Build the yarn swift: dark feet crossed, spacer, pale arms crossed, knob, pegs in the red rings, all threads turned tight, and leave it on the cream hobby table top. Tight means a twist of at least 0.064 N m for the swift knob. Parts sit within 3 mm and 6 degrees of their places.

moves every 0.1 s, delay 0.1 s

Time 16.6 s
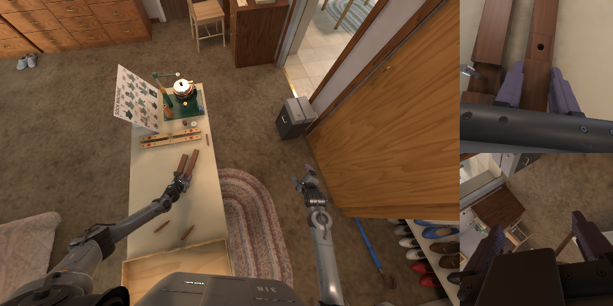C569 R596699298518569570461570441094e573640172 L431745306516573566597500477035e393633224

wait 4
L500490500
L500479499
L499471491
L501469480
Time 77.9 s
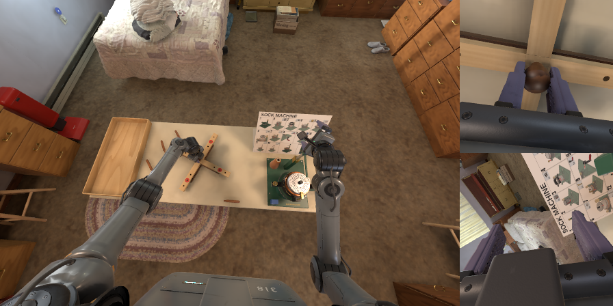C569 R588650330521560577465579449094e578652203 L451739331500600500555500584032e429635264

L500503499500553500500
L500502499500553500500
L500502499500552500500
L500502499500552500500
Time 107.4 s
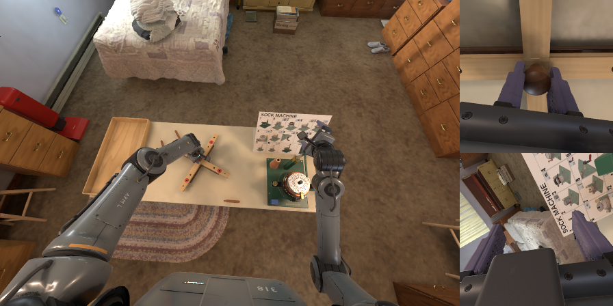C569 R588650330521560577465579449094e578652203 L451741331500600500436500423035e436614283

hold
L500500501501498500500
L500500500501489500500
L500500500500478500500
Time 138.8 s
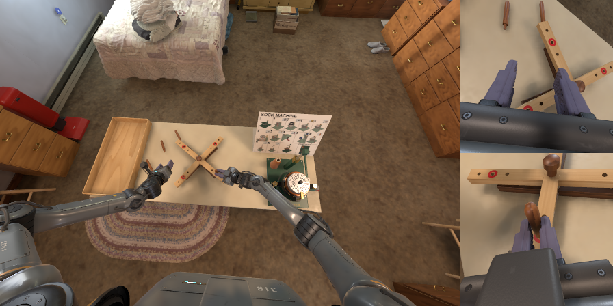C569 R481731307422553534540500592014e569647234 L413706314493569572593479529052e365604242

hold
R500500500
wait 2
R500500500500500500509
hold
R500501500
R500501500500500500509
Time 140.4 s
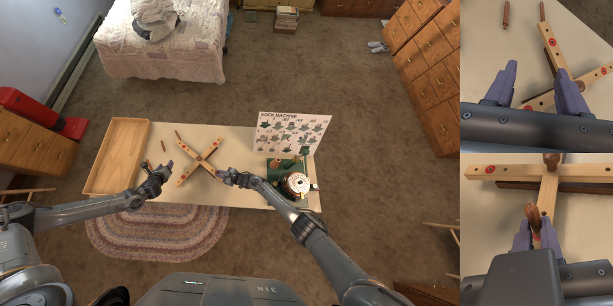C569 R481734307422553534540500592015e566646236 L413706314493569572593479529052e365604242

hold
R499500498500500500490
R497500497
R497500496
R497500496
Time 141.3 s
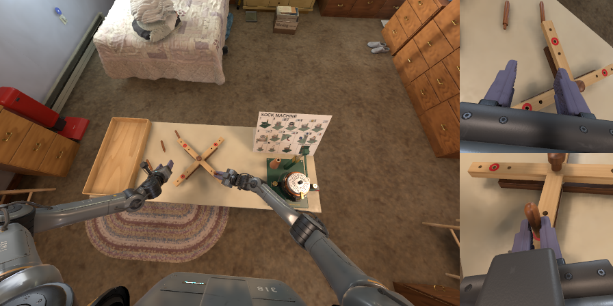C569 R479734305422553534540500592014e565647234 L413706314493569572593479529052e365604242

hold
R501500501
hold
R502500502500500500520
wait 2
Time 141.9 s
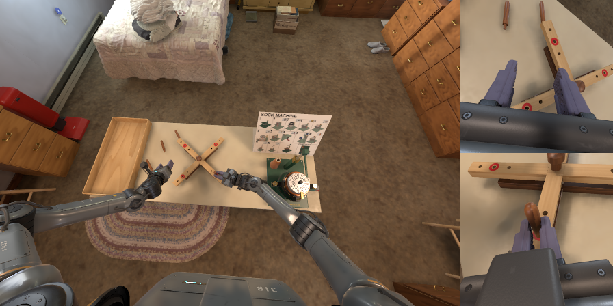C569 R479734305422553534540500592014e565647235 L413706314493569572593479529052e365604242

hold
hold
hold
hold
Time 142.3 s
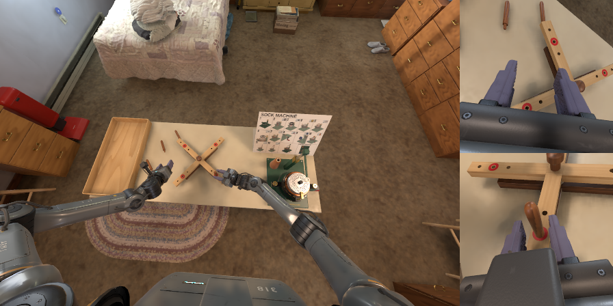C569 R479734305422553534540500592034e565647235 L413706314493569572593479529052e365604242

hold
hold
R508491497
R517481493500501500500
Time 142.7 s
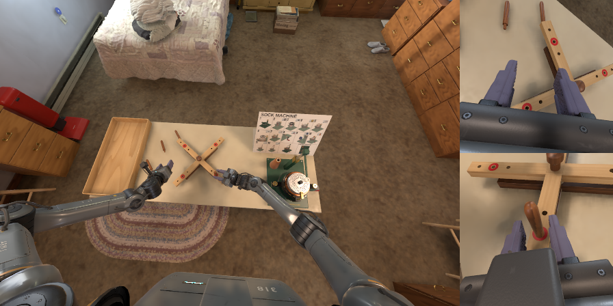C569 R480734305422553534540500592034e565647235 L413706314493569572593479529052e365604242

R529474491500504499500
R534468493501508499500e546499469
R537466499501512499500e543496468
R539466506501515499500
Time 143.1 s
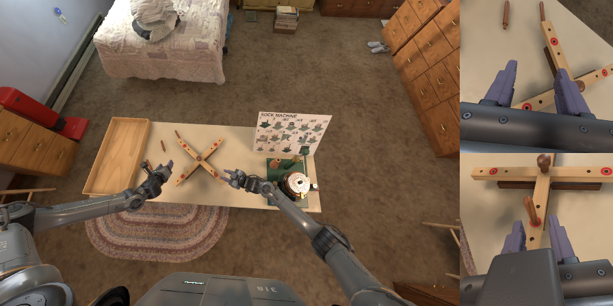C569 R492722302426554541548499588034e582647224 L413706314493569572593479529052e365604242

R541467511501517499500
R542468513501519498500
R542468513501520498500
R542469514501520498500
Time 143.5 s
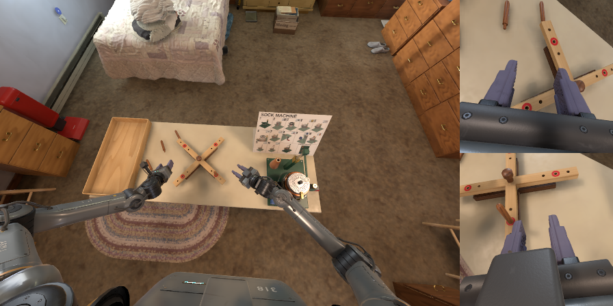C569 R508709306439556557567497575034e596645211 L413707314493569572593478529052e365604242

R543469515501520497500
R543469515501520497500
R543470514501520498500
R543470514500520497500
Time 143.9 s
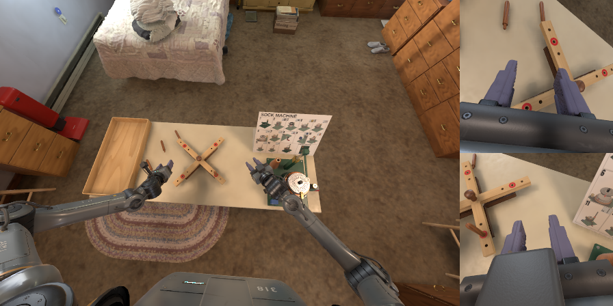C569 R527695312461557573586493551034e602642202 L413706314493569572593478529052e365604242

R543469514500519497500
R542469514500518498500
R543470514500517498500e507496503
R542470514499516498500
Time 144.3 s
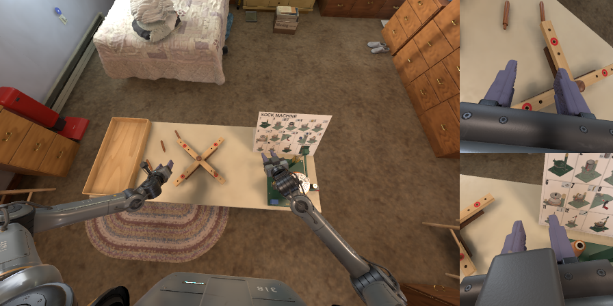C569 R546681318486558580596490525034e604641199 L413706314493569572593479529052e365604242

R542469513499514498500
R542469513499513498500
R542469512499511498500
R540469512500510499500
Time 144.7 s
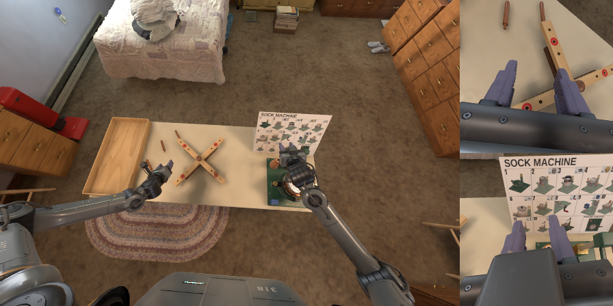C569 R565667324505559580599487503034e607639201 L413706314493569572593479529052e365603242

R540469512500509499500
R537471511499508499500
R530477508499506499500
R521484505500504500500
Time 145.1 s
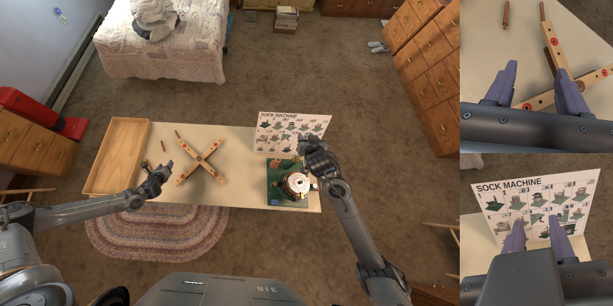C569 R584653329518560578598485488034e607639203 L413706314493569572593479529052e365603242

R511492502500503500500
hold
hold
R500500500
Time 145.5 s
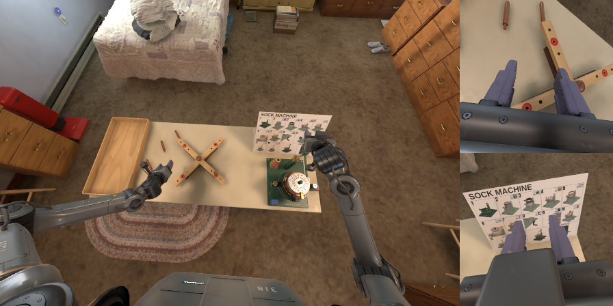C569 R588650330521560577598485485034e605640205 L413706314493569572593479529052e365603242

hold
B499501498
B497504495
B495507492
B494510488
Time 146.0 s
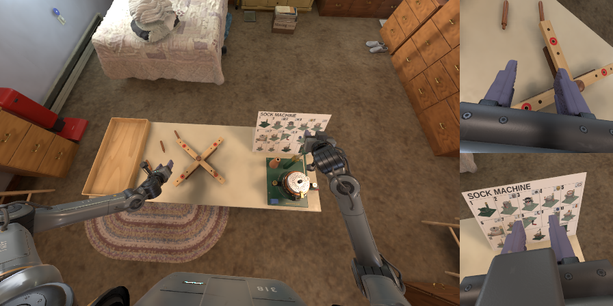C569 R588650329521560577598485485034e605640205 L413706314493569572593478529052e365604242

B492513485
B490516482
B488518478
B486521475
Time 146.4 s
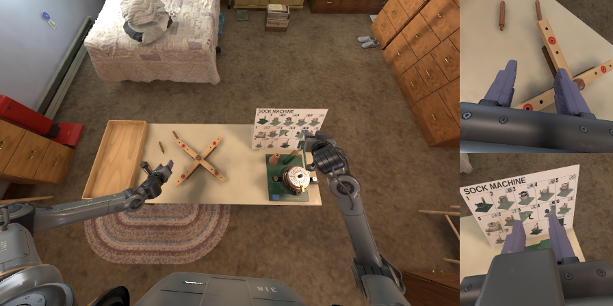C568 R589646332521560578598485486034e607636209 L414703316493569572593479530052e367600243

B485524472
B483526469
B482529465
B480532462
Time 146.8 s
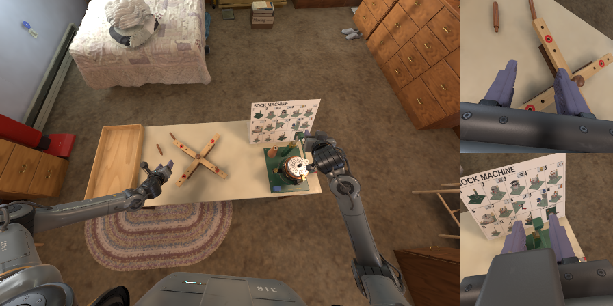C568 R587647329521560577598485485034e604638206 L411704314493569572593479529052e364601241

B479535460
B477537457
B476539454
B475541451
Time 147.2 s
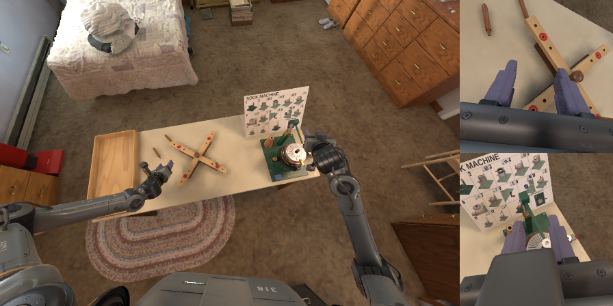C569 R591647328522560577597485483034e607638206 L415704316495569572594479528052e367601243

B474544449
B472546447
B471548444
R500500500 B470550441
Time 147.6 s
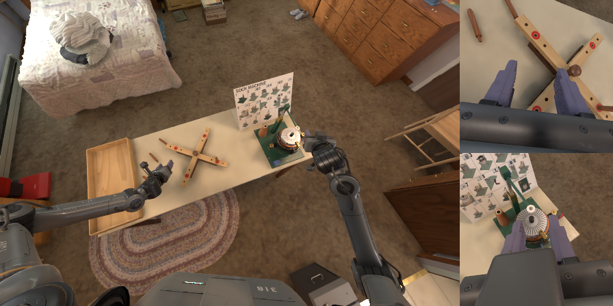C568 R589643332520560578598485487034e607634207 L414700314492569572593479531052e367597241

B469552439
B468554438
B468555436
B467557434
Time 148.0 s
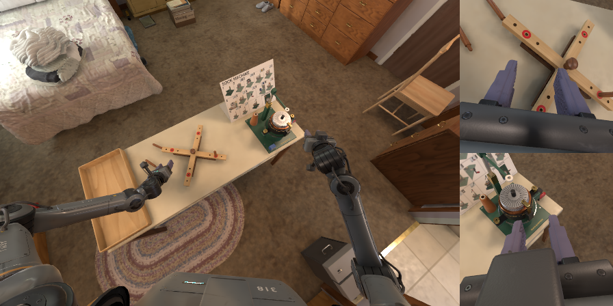C568 R587645328520560578598485486034e604636203 L412702311493569572593479530052e365599239

B466558432
B465560431
B465561430
B464562429
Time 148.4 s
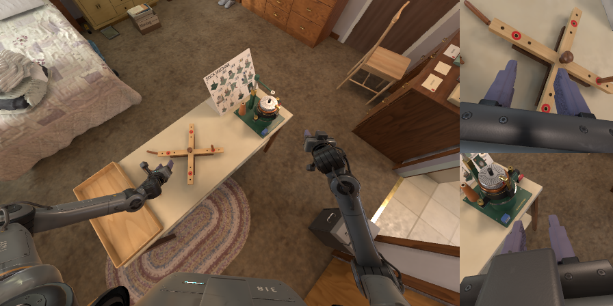C569 R590644331521560577598485485034e609635211 L415701315493569572593479529052e369598242

B464562428
B463563426
B463564426
B463565426
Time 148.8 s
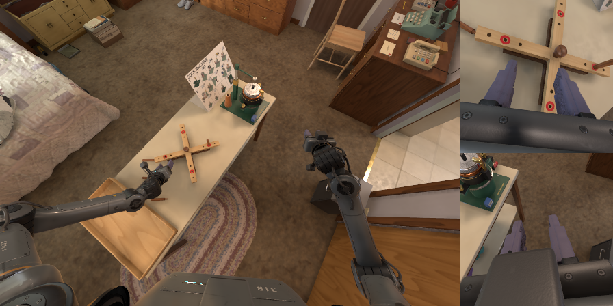C569 R588646330521560577598485485034e604636205 L413703315493569572593479529052e365600243

B463565425
B462565424
B462566424
B463566425
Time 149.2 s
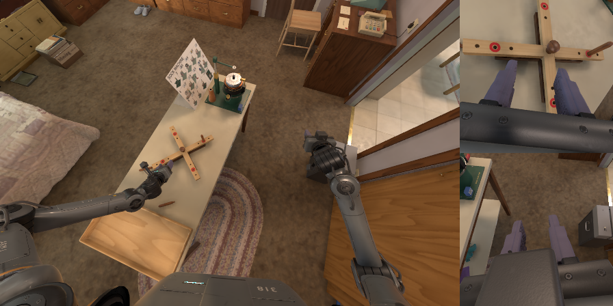C569 R586644330521560577598485485034e605635210 L411701315494569572593479529052e365598242

B463565425
B463564426
B463564426
B463564426
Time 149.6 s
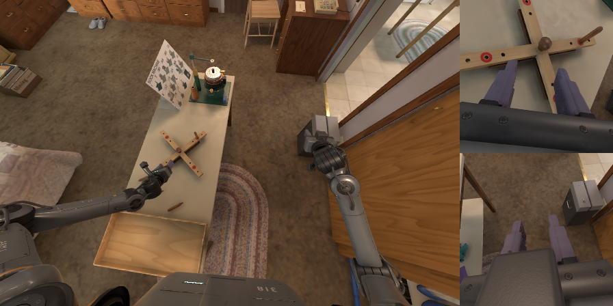C569 R590647322522560577597485483034e607638202 L414704310495569572594479527052e367601238

B463563427
B464562428
B465561430
B465560431
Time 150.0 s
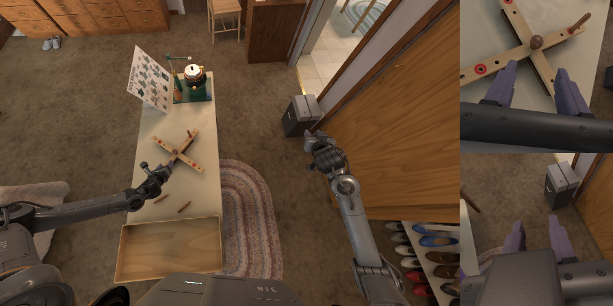C568 R585647332521560577598485485034e600638207 L409704317494569572593479529052e361601246

B466558432
B467557433
B467556435
B468554438
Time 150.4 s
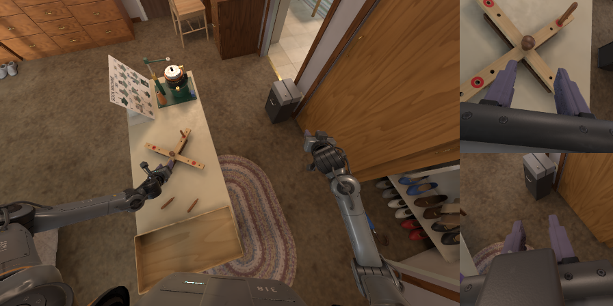C569 R587648332520560578598485486034e604639207 L412705315493569572593479530052e365602243

B469552439
B470550441
B471549443
B472547446
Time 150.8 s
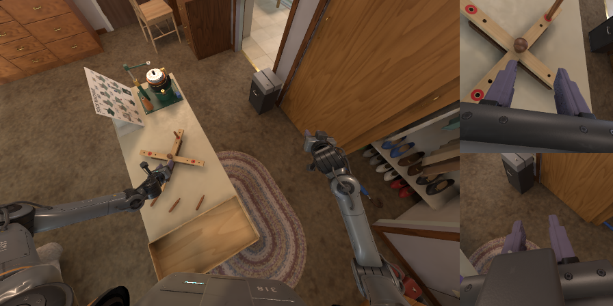C569 R588647331520560578598485486034e605637206 L413703315493569572593479530052e365601243

B473544448
B474542451
B476540454
B477537456
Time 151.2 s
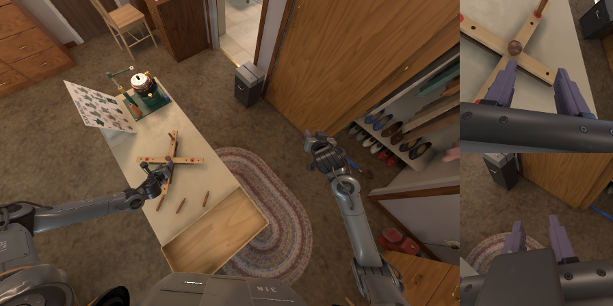C569 R588646330521560578598485486034e605637205 L413703314493569572593479529052e365600242

B478535459
B480533462
B482530465
B483527468
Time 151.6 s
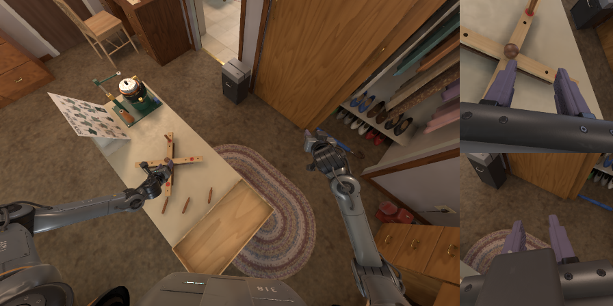C569 R587652330521560577598485485034e604642207 L411709314493569572593479529052e364606242

B484524471
B486521474
B488519477
B490516481
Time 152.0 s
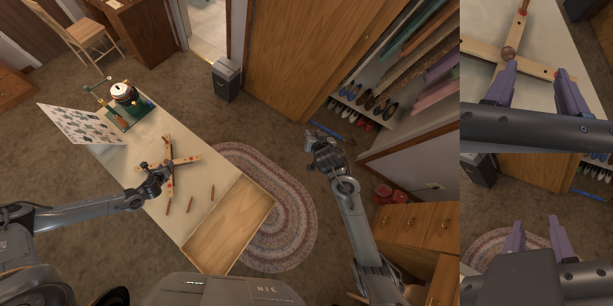C569 R587646333520560578598485486034e604637208 L411703316493569572593479530052e364600244

B491513484
B493511487
B495508491
B497505495
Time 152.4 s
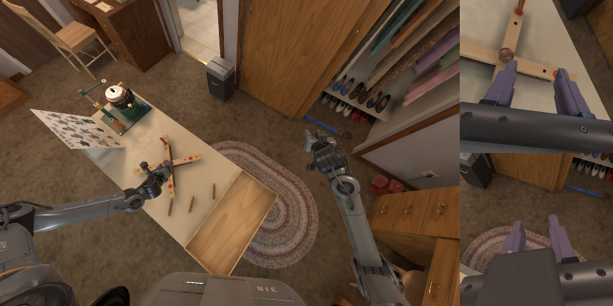C570 R587647326521560577598485485034e603638200 L411704310493569572593479529052e363601238

hold
hold
hold
L500505488500501501484
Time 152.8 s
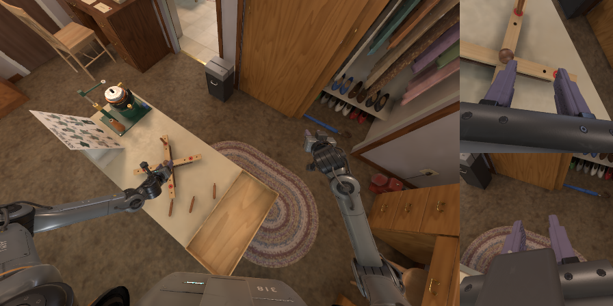C569 R589647330520560578598485486034e607638205 L414704312492569572593479530052e367601239

L499511474499502501500
L499515460499504502500
L497516453499505503500
L498516448499507504500
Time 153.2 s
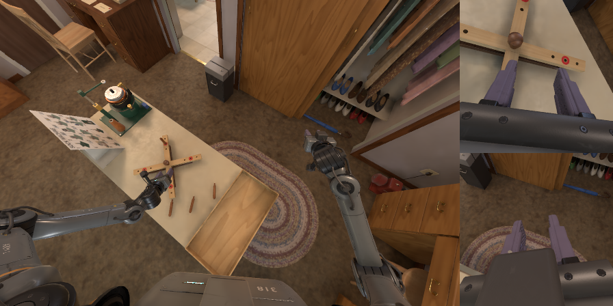C569 R589647330520560578598485486034e607638205 L414709299494570571595481526049e367603236

L498516448499508505500
L499516449499509506500
L499517449498510507500e505513491
L498520450498511507500e507515492
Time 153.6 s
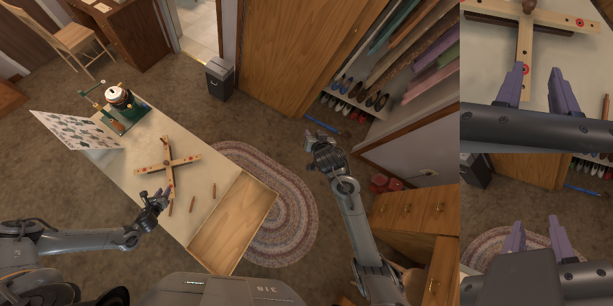C569 R589647330520560578598485486034e607638205 L413716276497571570598490514036e367607230

L499524453499510506500e509519491
L499531461499509505500
L500535473499507504500
L500529487499504503500
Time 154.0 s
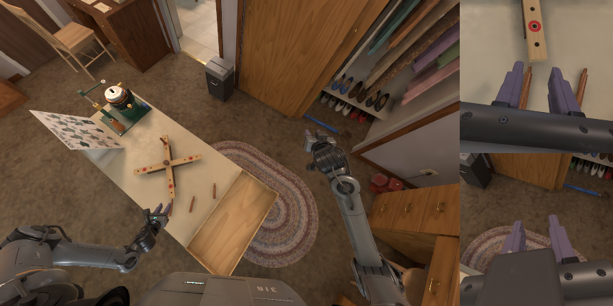C569 R589647329520560578598485486034e607638205 L413726259501572569600498501036e371615227

L500521496
L499511500
hold
hold
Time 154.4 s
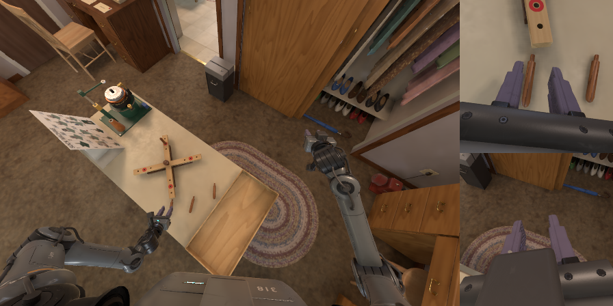C569 R589647330520560578598485486034e607638205 L413735255502573569600500497036e376622225

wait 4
L499500500
hold
hold
hold
L499509500
L498518499
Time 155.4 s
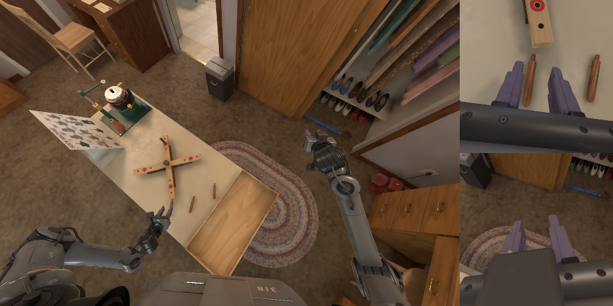C569 R589647330520560578598485486034e607638205 L412735255502573568600500497036e376621225

L498525499
L497529499
L498525499
L500518499500501500500
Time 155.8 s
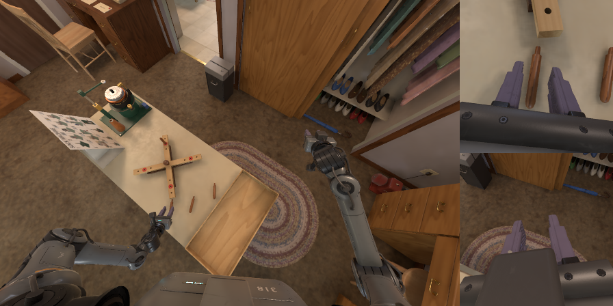C569 R589647330520560578598485486034e607638205 L411745255502573569600500497036e381628223

L500509500
hold
hold
L500500500500500500464
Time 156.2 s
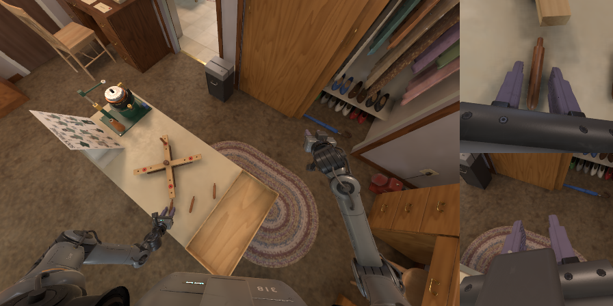C569 R589647330520560578598485486034e607638205 L411750255502573569600500496036e385631222

L500500500
hold
hold
hold
hold
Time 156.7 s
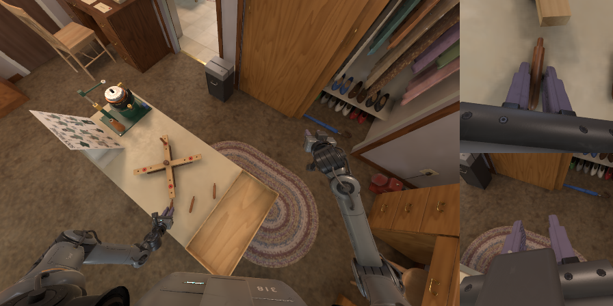C569 R589647330520560578598485486034e607638205 L411750255502573569600500496016e385631222

hold
hold
L500487500e492491506
L501474499501499501500e486486506
L506466491510498505500e498500488
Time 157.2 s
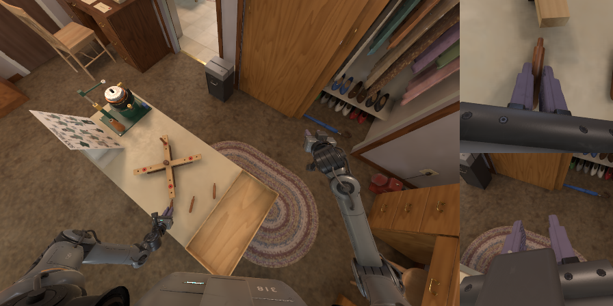C569 R589647330520560578598485486034e607638205 L411750255502573569600500496014e383629223

L513465483518496509500e514519466
L513470486517494509500e519521462
L507475499514493507500e515514463
L504477509513493506500e512508457
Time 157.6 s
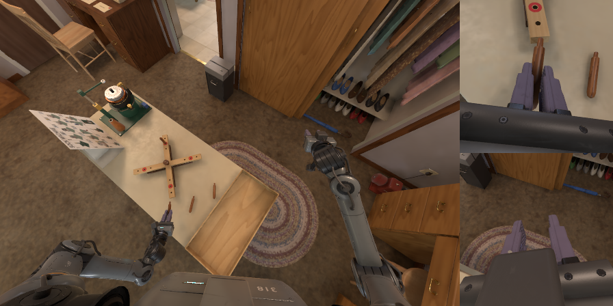C569 R590647329520560578598485486034e607638205 L415734250492559580599510503014e386633214

L504478508512493505500e513506452
L502477513514489497500e514505461
L499476524516484486500e515506475
L498480529516483478500e513505482
